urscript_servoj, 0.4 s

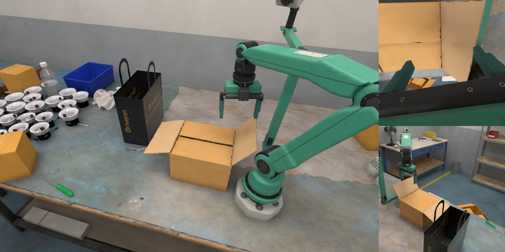R joints 43 -30 127 87 35, 129 -123 1054, -6 6 -100, -98 -20 5, 110. Camera 167 494 1472, 17 -76 -63, -97 -24 3
servoj([0.7583, -0.5190, 2.2244, 1.5241, 0.6112])
rq_move(0)

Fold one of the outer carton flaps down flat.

servoj([0.9832, -0.6113, 2.2891, 1.4623, 0.5937])
